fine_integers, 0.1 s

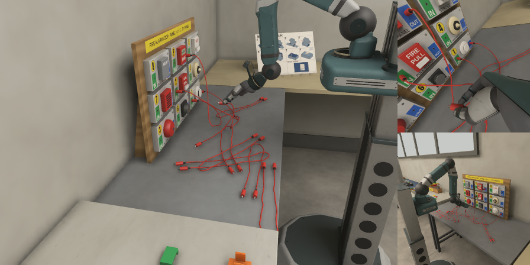R 527 30 955, 61 60 -52, 44 -80 -41, 1, tips 15 36 124, 16 59 126, 7 45 63. Base. Camera 155 1236 1442, 34 -83 -45, -93 -36 -4
52714,2988,95528,-23017,-3222,-10537,68,1534,3621,12416,1630,5897,12586,685,4480,6328,0,0,0

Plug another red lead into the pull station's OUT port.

54013,-1149,97566,-23052,-698,-10440,0,1708,5005,11968,1812,4539,12124,677,4484,6391,11,0,1
